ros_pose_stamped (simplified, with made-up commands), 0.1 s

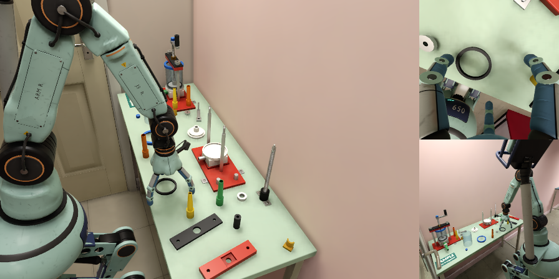R 303 -23 35, 1 0 -100, 0 -100 0, 136, tips 0 -76 148, 66 38 148, -66 38 147. Base. Camera 158 -691 741, 31 73 -60, 93 -36 3
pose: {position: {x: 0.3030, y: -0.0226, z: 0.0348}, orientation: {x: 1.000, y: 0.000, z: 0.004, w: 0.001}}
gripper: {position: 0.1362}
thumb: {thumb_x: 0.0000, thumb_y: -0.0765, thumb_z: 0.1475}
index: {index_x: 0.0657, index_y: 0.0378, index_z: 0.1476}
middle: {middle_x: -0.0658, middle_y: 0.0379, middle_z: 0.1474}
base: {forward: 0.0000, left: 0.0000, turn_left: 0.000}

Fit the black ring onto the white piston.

gripper: {position: 0.1217}
thumb: {thumb_x: 0.0000, thumb_y: -0.0679, thumb_z: 0.1463}
index: {index_x: 0.0575, index_y: 0.0331, index_z: 0.1466}
middle: {middle_x: -0.0571, middle_y: 0.0331, middle_z: 0.1462}
base: {forward: 0.0002, left: 0.0000, turn_left: 0.000}
